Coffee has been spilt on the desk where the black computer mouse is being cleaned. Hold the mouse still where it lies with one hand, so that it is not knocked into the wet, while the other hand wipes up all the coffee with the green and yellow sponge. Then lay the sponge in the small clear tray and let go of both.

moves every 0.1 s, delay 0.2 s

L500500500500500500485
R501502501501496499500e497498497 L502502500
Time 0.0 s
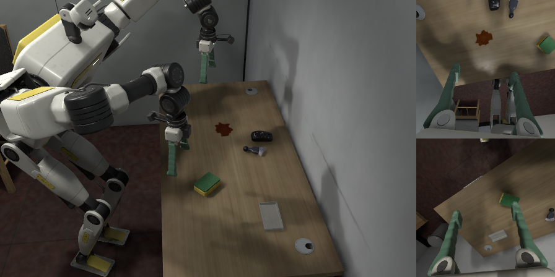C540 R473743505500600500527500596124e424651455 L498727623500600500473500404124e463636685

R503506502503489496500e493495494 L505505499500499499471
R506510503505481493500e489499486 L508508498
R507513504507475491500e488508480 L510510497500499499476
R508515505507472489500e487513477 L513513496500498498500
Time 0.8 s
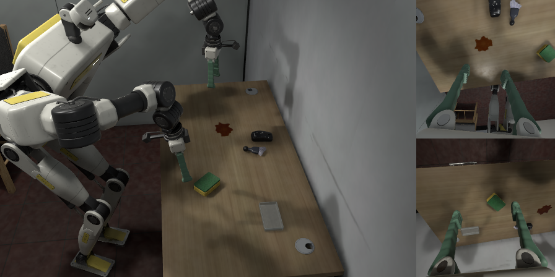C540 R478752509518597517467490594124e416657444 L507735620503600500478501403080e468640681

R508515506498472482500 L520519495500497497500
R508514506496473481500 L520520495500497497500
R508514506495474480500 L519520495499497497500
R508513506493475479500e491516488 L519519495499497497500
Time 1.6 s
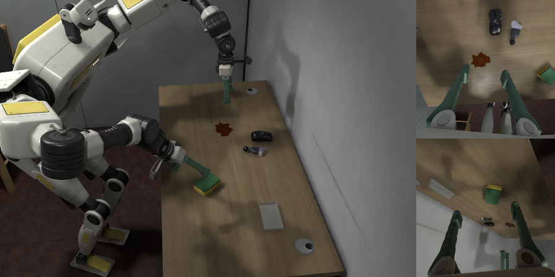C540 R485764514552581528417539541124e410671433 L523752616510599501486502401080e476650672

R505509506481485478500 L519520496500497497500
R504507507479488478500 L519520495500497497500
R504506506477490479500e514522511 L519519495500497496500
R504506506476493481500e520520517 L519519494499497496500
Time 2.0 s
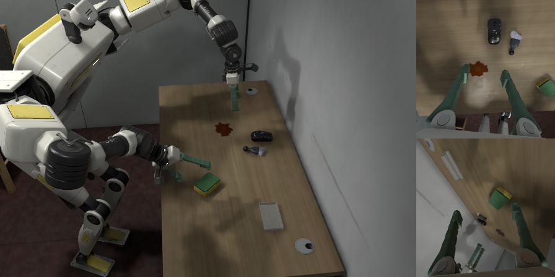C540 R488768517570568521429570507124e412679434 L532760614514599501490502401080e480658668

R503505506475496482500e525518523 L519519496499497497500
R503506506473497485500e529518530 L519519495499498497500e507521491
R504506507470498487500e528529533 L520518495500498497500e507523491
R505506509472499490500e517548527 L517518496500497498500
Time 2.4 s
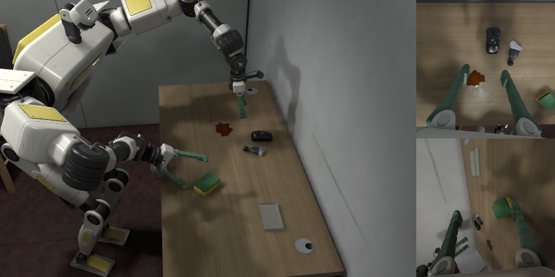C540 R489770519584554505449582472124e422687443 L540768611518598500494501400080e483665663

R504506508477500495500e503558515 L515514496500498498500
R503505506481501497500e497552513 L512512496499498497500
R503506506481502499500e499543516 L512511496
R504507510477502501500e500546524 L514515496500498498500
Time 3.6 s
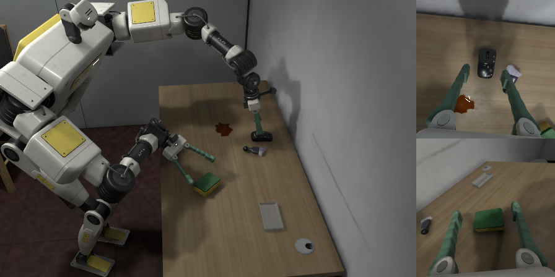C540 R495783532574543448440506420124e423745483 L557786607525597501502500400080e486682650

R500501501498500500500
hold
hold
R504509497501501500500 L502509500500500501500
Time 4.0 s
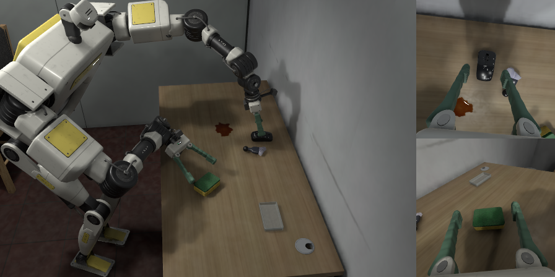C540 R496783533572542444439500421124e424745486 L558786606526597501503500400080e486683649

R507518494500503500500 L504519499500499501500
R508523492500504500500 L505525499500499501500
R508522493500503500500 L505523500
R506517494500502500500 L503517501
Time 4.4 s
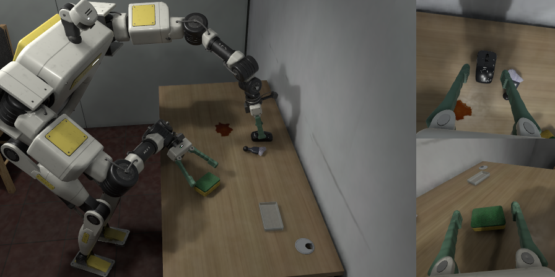C540 R498790531570542442436500423124e425745488 L559793606525597501504500400080e486688646

R504510496501502500482 L502511500500500500490
R502506498 L502506500
R501504499500500501460 L501504500500500500471
R500503500500500501460 L500503500
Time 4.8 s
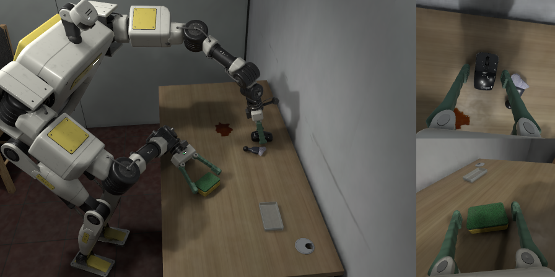C540 R500795529568542440434501425118e425745489 L560798606524597501504500400080e486693643

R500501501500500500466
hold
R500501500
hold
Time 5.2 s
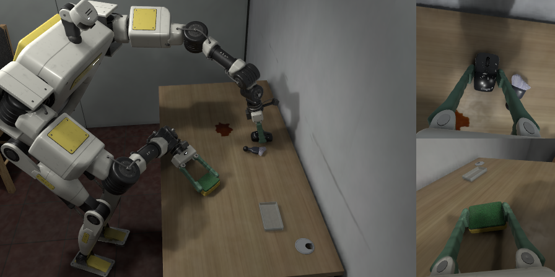C540 R500795529568542440434500425073e425745490 L560799606524597501504500400054e486693643

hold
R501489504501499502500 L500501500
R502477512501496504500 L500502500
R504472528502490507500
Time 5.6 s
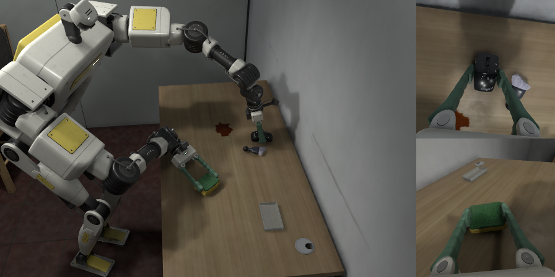C540 R500794529568543440434500425072e425745489 L560799606524597501504500400054e486693643

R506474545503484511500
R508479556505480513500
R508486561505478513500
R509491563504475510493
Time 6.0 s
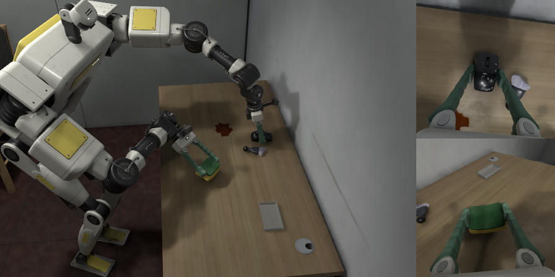C540 R502783546571556457452495413077e423748494 L560799606524597501504500400054e486693643

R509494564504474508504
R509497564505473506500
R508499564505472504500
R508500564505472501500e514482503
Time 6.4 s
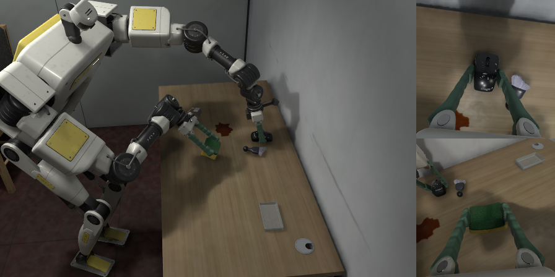C540 R506780574573568488487496401077e424749505 L560799606524597501504500400054e486693643

R508500564506472500500
R508501564506472497500
R508501564506472494500
R508503563506473492500e515476505
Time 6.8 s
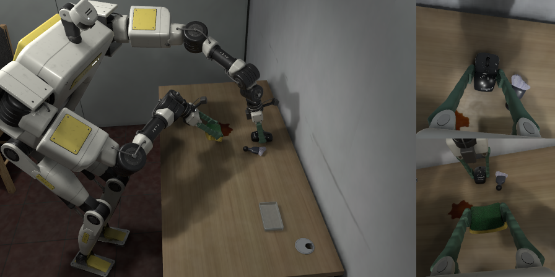C540 R510780601571567522527503404072e432739507 L560799606524597501504500400054e486693643

R509504562507474490500
R508506559507476488500
R508507552507480487500
R505510537505486490500
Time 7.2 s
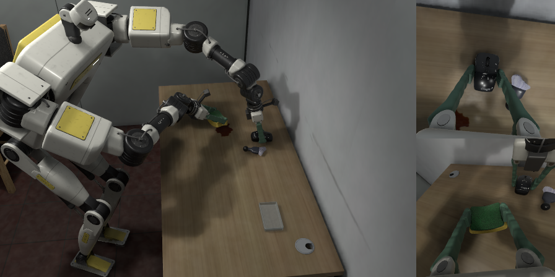C540 R513781628565554553561504421072e436731514 L560799606524597501504500400054e486693643

R504512523503491493500
R502509510502496496500
hold
hold
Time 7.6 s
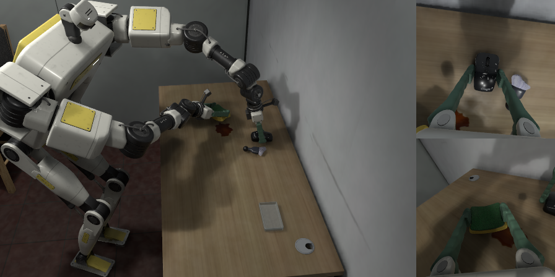C540 R514785640562544565573500431072e435732522 L560799606524597501504500400054e486693643

R501501499500500500500
hold
R502502499
R505513496
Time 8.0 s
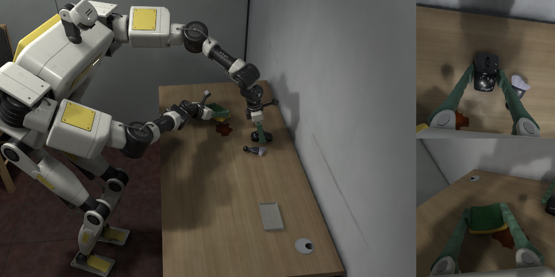C540 R514785640562544565573500431072e435732522 L560799606524597501504500400054e486693643

R508524492
R510527490
R512522488
R516513485
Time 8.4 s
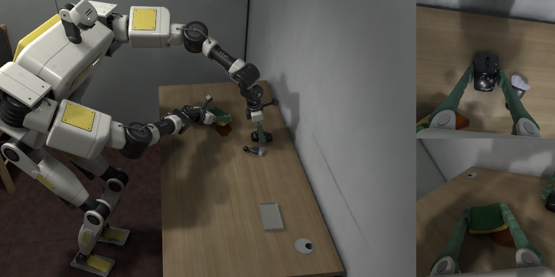C540 R517793637562544565573500431072e433735523 L560799606524597501504500400054e486693643

R521507480
R524504477
R522503476 L501502500
R512503474
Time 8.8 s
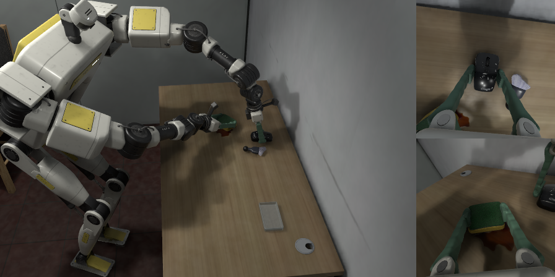C540 R524796631562543566573501432072e433734523 L560799606524597501504500400054e486693643

R501503475
R490502486
R483503499
R478503511
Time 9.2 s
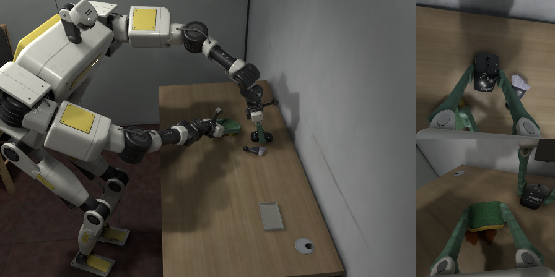C540 R526796622562543565572500431072e434734515 L560799606524597501504500400054e486693643

R476502518
R476502521
R476502519
R476502506
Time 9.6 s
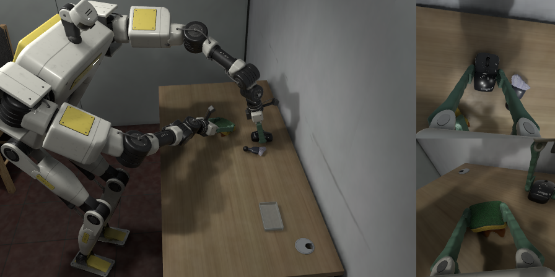C540 R517796628562543565572500431072e433737514 L560799606524597501504500400054e486693643

R479502492
R494503481
R508503478
R518502477
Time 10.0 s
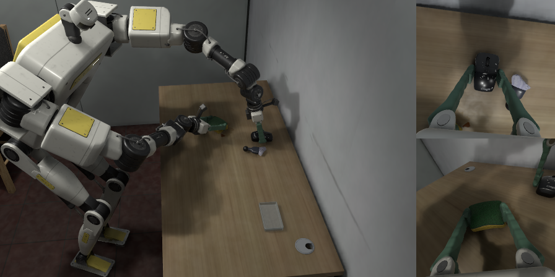C540 R510796627562543565572500431072e432738509 L560799606524597501504500400054e486693643

R522502477
R523500478
R522496479
R518482482
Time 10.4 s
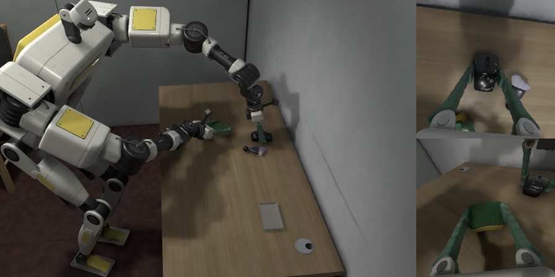C540 R518796618562543566573501431072e433736505 L560799606524597501504500400054e486693643

R514468484
R514465473499503501500
R516472457498507503500
R518482445498509504500
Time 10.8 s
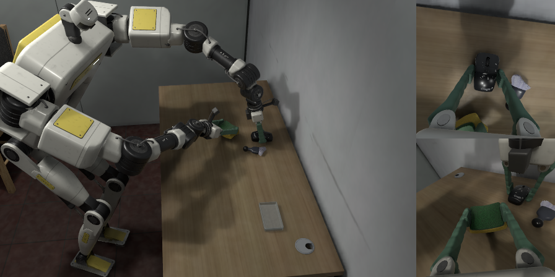C540 R525785609563544564571500430072e437729497 L560799606524597501504500400054e486693643

R519490440498510503500
R520496438498510503500
R519498438498510503500
R519498438499511502500
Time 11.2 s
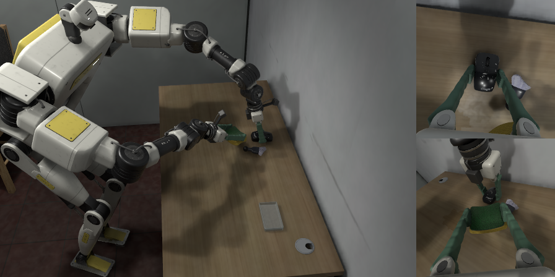C540 R532780584569549553560501420072e436724481 L560799606524597501504500400054e486693643

R520499438499512502500
R519500438499511501500
R519500438499511501500
R519501438499512501500
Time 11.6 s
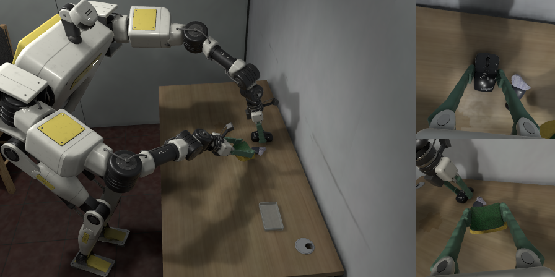C540 R540779557575552541547501412072e432722469 L560799606524597501504500400054e486693643

R519501438499512500500
R519501438499511499500e492495483
R519502438500511499500e493495485
R519502438500512499500
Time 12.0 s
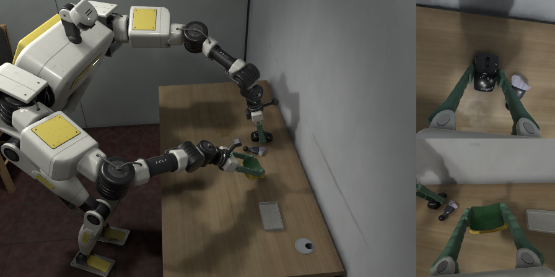C540 R548779531581553527531501405072e428720461 L560799606524597501504500400054e486693643

R519503439500512498500
R518504441500511497500
R516507446500510497500
R512509458500507498500
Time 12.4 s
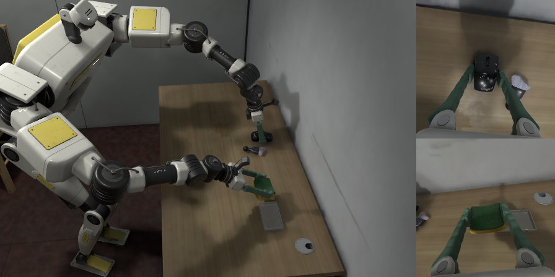C540 R556780504585550513515500401072e425720457 L560799606524597501504500400054e486693643

R508509472500505499500
R504506487
R502503497
hold
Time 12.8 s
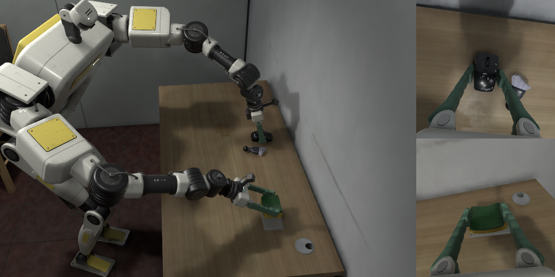C540 R560784491587549507508501400072e425722457 L560799606524597501504500400054e486693643

R500500500
R500501500
R500505500500500499500
R500510501500500498500
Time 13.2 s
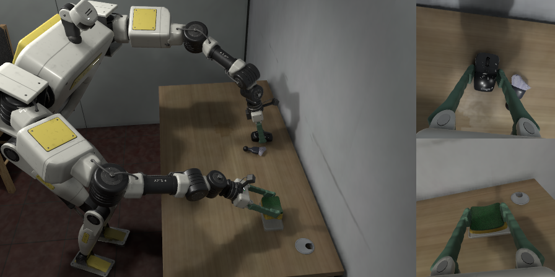C540 R560784491587549507508500400072e425722457 L560799606524597501504500400054e486693643

R500514501500500498500
R501514500500500498500
R501512500500500498500
R500511501
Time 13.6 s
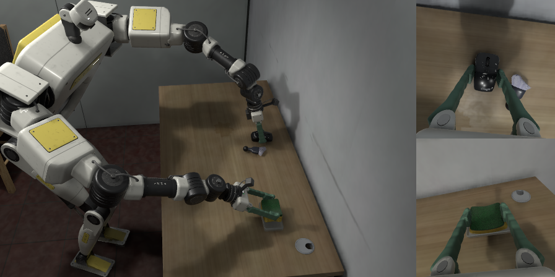C540 R560789491588546507508500400072e424725459 L560799606524597501504500400054e486693643

R500509500
R500508500500500500533
R500506500
R499505500
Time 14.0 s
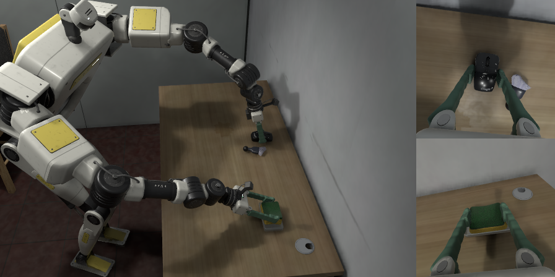C540 R560792491589545507508500400072e424728461 L560799606524597501504500400054e486693643

hold
R500502500
hold
hold
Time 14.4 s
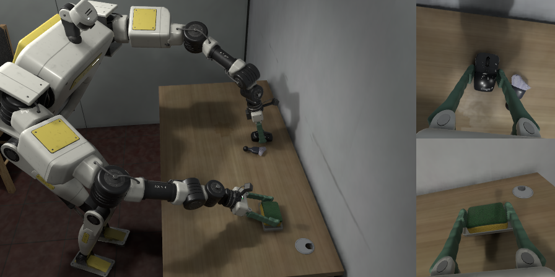C540 R560793491589546507508500400105e424728461 L560799606524597501504500400054e486693643

hold
hold
R499494500
R498488500
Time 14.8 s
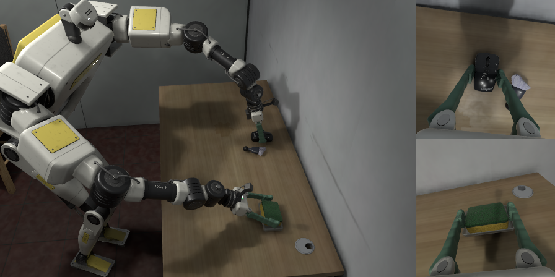C540 R560793491589545507508500400105e424728461 L560799606524597501504500400054e486693643

R496484499
R494484499
R493485500
R493489499500500500460
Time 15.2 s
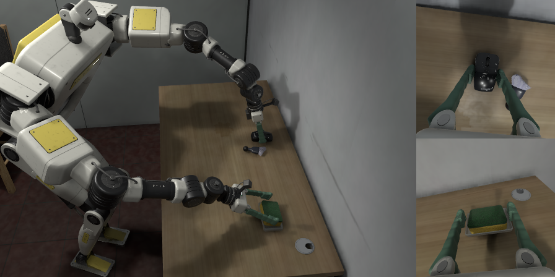C540 R558787491589545507508500400105e423725457 L560799606524597501504500400054e486693643

R494494500500500500460
R495498499500500500460
R497502500500500500460
R498507500500500500460
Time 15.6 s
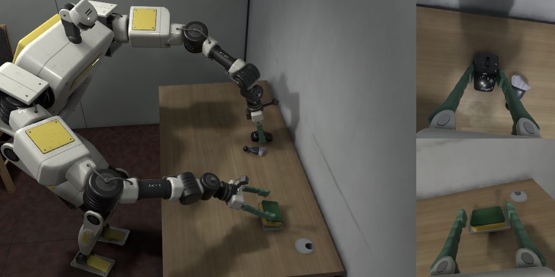C540 R555784491589545507507500400086e421724453 L560799606524597501504500400054e486693643

R500511500500500500470
R501512500
R501512501
R500512500
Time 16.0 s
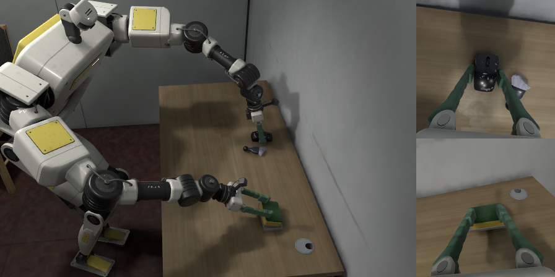C540 R555787491589545507507500400042e420726454 L560799606524597501504500400054e486693643

R500510500
hold
hold
hold
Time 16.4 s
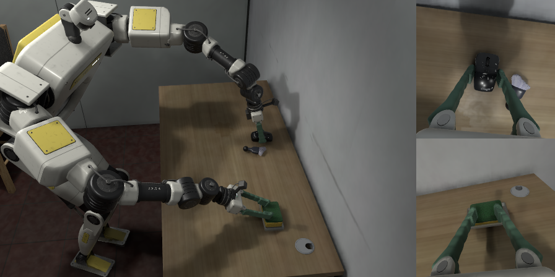C540 R555790491589545507507500400042e421727455 L560799606524597501504500400054e486693643

R500491500 L500502500500500500526
R500478500 L500501500
R498464500 L500500500
R495455501500500500540 L500497500
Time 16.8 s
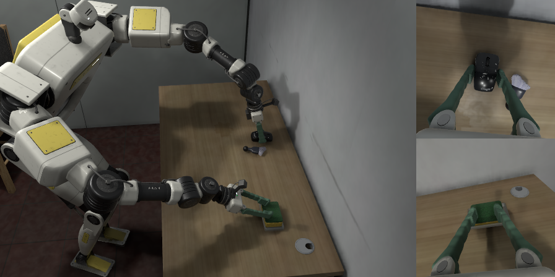C540 R555786491589545506507500400042e420725453 L560800606524597501504500400059e486693643

R490453500500500500540e494475479 L499488500
R487458501500500500540 L498478500
R486469501500499500540 L495466501e501473513
R488480501500499501540 L493458501500500500522e501467514
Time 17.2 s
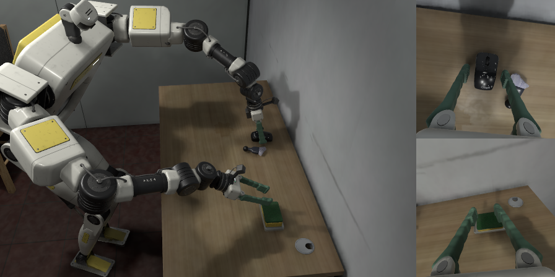C540 R551767491589545506507500400042e418716445 L560795606525597501504500400080e486690645

R493490500500500501540 L490455502
R497497500500500500540 L488459503500500501540
R500500500500500500540 L488469504500500501540
R501500500500500500540 L490479504
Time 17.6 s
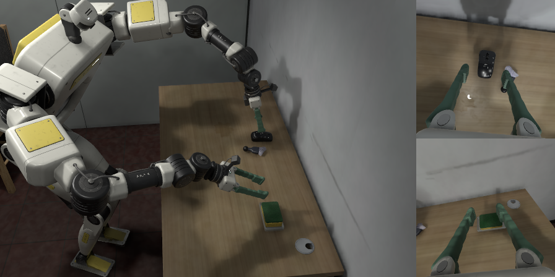C540 R547762492589546507507500400066e416713442 L556777607525597501504500400096e486677652

R501500500500500500540 L495490502
R500500500500500500529 L498497500
R500501500 L500500500
hold
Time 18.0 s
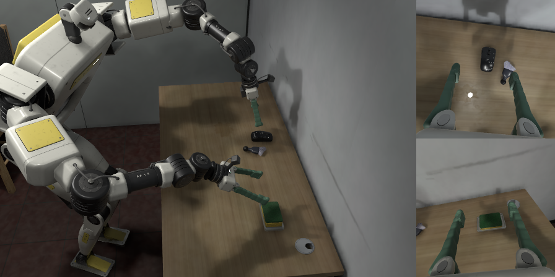C540 R547762492589546507507500400123e416713442 L553771608525597501504500400124e485673656

hold
hold
hold
R500500500
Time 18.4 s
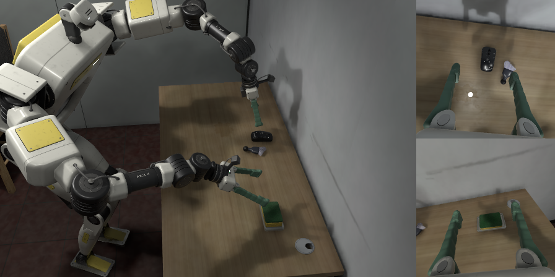C540 R547762492589546507507500400124e416713442 L553771608524597501504500400124e485673656

hold
hold
hold
hold
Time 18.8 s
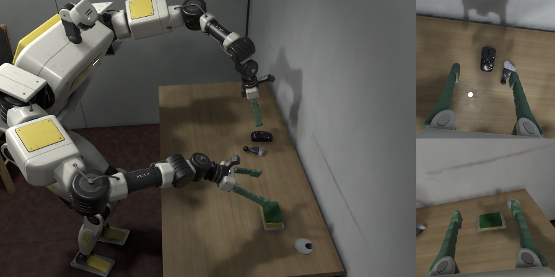C540 R547762492589546507507500400124e416713442 L553771608524597501504500400124e485673656

hold
hold
hold
hold
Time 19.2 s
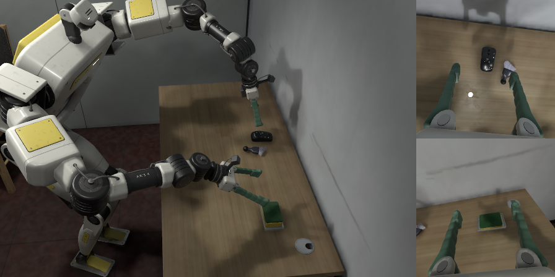C540 R547762492589546507507500400124e416713442 L553771608524597501504500400124e485673656

hold
hold
hold
hold
